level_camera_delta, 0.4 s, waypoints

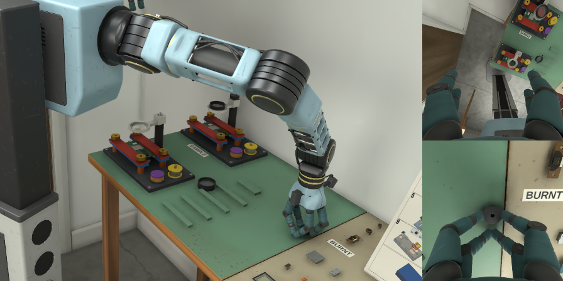R 280 742 1032, 0 100 0, 61 0 -79, 24, tips 19 -20 130, 19 20 130, -19 3 131, -19 -6 130. L -230 321 1449, 0 100 0, 86 0 -50, 112, tips 19 66 131, 19 -66 131, -19 -66 131, -19 66 131. Base. Camera 759, 4 45 89, 100 -8 0

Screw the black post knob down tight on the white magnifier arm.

R486470513500490500485t500517494i500472488m500473483r500526484 L500500500500500500500 B500500500
